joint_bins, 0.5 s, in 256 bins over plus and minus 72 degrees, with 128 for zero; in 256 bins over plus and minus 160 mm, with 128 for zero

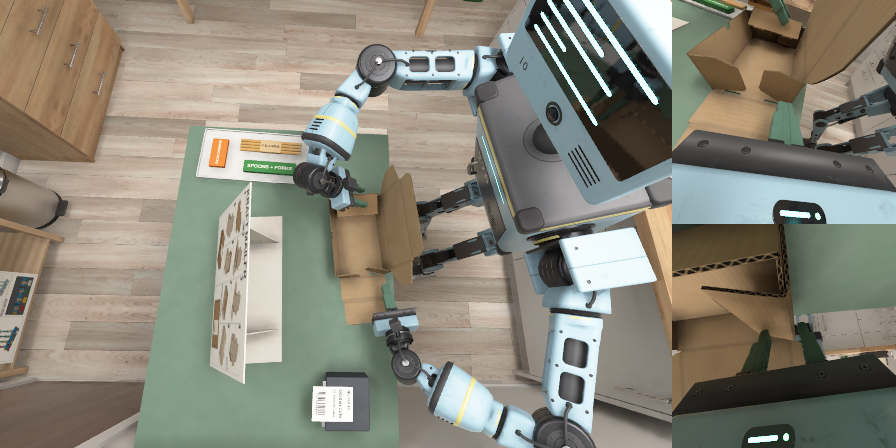R joints 118 12 -108 70 -43 98 53, 436 -50 925, -70 7 -71, -2 -100 -7, 38. L joints 104 73 -106 108 -22 49 -103, 411 224 898, -2 -92 -39, -100 2 1, 0. Torso joints 415. Base. Camera 607 261 1770, -9 -27 -96, -99 15 5

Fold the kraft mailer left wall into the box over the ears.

128 128 128 128 128 128 128 88 154 112 123 116 92 137 172 0 128 128 128 128
